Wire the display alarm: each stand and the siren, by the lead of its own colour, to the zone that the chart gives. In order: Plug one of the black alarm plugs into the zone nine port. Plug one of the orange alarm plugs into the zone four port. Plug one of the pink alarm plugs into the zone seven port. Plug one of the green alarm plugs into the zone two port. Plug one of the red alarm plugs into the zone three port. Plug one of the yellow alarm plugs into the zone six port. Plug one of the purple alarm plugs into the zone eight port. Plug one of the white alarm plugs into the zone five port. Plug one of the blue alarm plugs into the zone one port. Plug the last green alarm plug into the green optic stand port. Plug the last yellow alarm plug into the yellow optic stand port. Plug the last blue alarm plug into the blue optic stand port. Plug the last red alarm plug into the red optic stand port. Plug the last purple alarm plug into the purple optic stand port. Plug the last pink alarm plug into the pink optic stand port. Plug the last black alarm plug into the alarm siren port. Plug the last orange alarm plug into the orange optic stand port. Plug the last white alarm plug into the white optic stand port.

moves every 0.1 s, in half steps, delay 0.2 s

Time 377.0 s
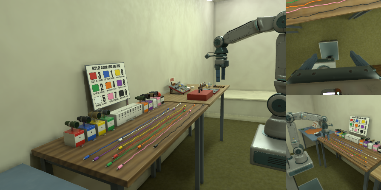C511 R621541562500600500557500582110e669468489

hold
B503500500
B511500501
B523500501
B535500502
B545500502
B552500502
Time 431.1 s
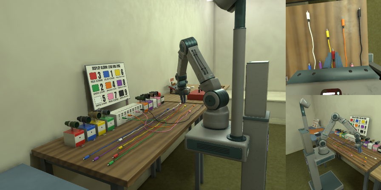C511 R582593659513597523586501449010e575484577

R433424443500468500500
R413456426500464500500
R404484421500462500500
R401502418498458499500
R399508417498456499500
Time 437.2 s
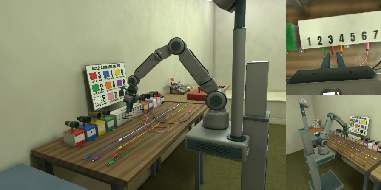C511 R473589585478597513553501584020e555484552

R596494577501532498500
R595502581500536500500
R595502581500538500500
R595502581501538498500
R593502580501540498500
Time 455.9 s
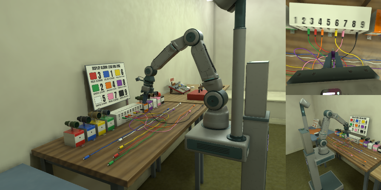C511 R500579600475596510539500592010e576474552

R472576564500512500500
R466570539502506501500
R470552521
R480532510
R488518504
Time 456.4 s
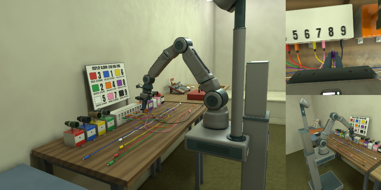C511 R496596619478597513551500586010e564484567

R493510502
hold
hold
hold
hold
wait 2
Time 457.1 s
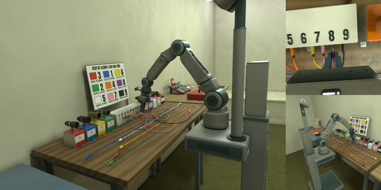C511 R494600620478597514551500586010e560487570

hold
R494500504
R489498509
R488500511
R486500510
R487500508
R487498508
R484500509
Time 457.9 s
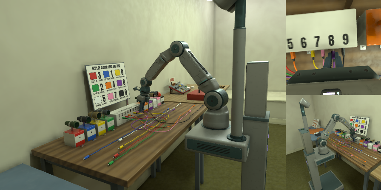C511 R491600622478597513551500586010e558489571

R482500511
R482500511
R482500511
hold
hold
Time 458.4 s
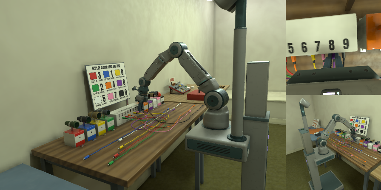C511 R489600623479597513551500586010e557490572

R492500504
R497500501
R500500500
R503500499
hold
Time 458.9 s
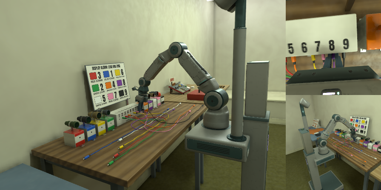C511 R489600623478597513551500586010e557490572

hold
R503500499500500500510
R503500499500500500509
hold
R500498500
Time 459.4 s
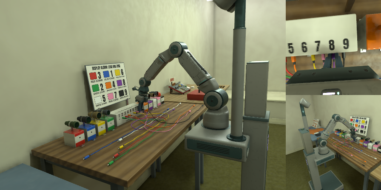C511 R489600623477596514551500586010e557490571

R503488497
R511470491
R520446477500494500500
R524424455500486500500
R512428426500474500500
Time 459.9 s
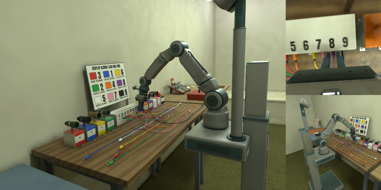C511 R491597622477596514551500586019e559488570

R493454396498464499500
R474482379498456499500
R463498373498452499500
R462502375500448500500
R462502377500446500500
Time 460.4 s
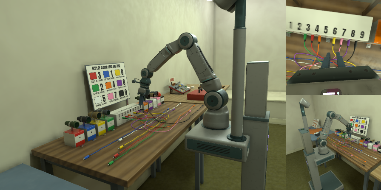C511 R491583600474596507527500596019e570478559

R465502380498448499500
R464504382498448499500
R463504384500446500500
R464502382500446500500
R463502380498446499500
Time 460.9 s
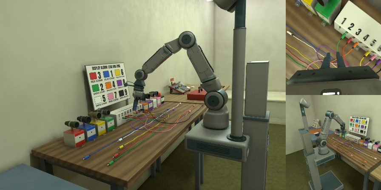C511 R481583567475597494478500598019e567478554

R462502377498448499500
R462506375500450500500
R462510375500452500500
R465522385499458502500
R471542399497466501500
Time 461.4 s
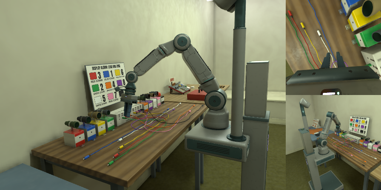C511 R470584534481597483434500575019e557482551

R480550423498476499500
R489544452500486500500
R496530475
R498518489
R498510495
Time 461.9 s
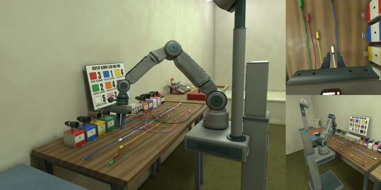C511 R463594510487597478415501553019e543491546

hold
hold
hold
hold
hold
R500522500500498500500
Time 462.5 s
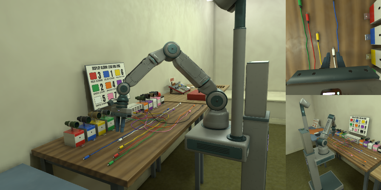C511 R463597508487597478415500553019e541493546

R500542500
R500552500500498500500
R503544499499498502500
R503532499
R500518500
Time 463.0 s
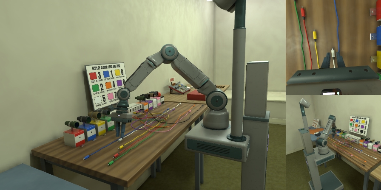C511 R463606508487597478414500552019e538496546

R500508500
hold
hold
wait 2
R500504500501500498481
hold
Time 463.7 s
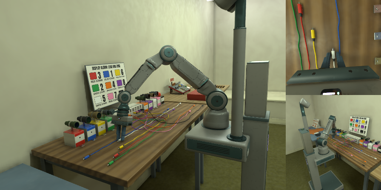C511 R463609508486596478414499552019e536498546

hold
hold
R500492500
R500472500
R500440500500502500500
R500410500500506500500
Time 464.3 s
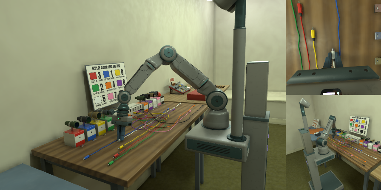C511 R463609508487597478414500552010e536498546

R502390507500514500500
R507384522500526500500
R516396546500538500500
R527420577500546500500
R534454598498548499500
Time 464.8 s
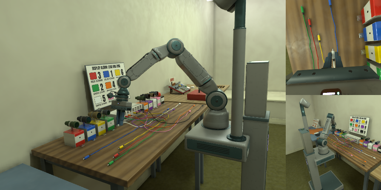C511 R464584510484597480421500561010e548487544

R537484608498550499500
R537502608501552498500
R536508605503552499500
R537510603502550501500
R537512603500550500500
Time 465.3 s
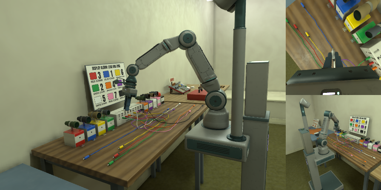C511 R473573535477596488456501590010e565477545

R536512605500552500500
R536512605501552498500
R537510608501550498500
R538512612502550501500
R527526613502548501500
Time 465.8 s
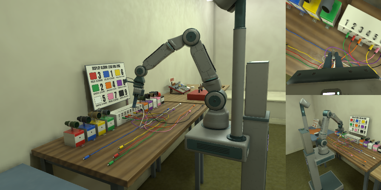C511 R483576564474597500503501600010e572475547

R510548607500546500500
R486568590500538500500
R469576561503528499500
R465568535503518499500
R471550518
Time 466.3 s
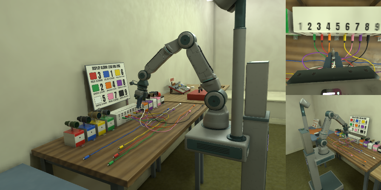C511 R487587592476597511545501589010e566479555

R482530511
R490516505
R493508502
hold
hold
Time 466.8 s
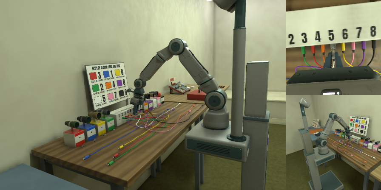C511 R481599598478597514552500586010e555486559

hold
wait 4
R496500505
R492500510
R488500511
R487500508
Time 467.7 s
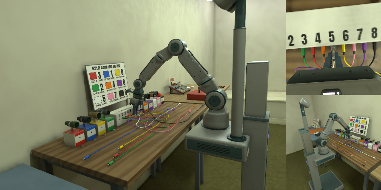C511 R480599599478597514552500586010e554487560

R487500508
R487500508
R484500509
R482500511501500503500
R482500511
